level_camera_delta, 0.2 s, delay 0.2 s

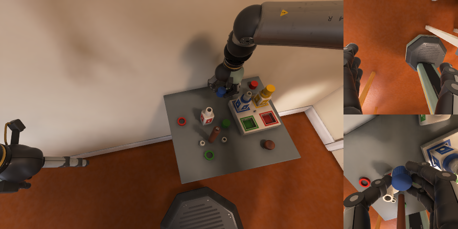R 163 556 353, -1 100 1, 99 1 -15, 29, tips 0 -23 145, 23 16 146, 0 24 147, -23 16 145. L -334 430 44, 0 100 0, 98 0 22, 126, tips 0 76 145, 23 -74 147, 0 -74 147, -23 -74 147. Base. Camera 707, -5 91 41, 100 6 0

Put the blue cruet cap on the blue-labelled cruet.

R563476492500428499486t500506498i500500500m500490498r500500500 L500500500500500500500 B500500500
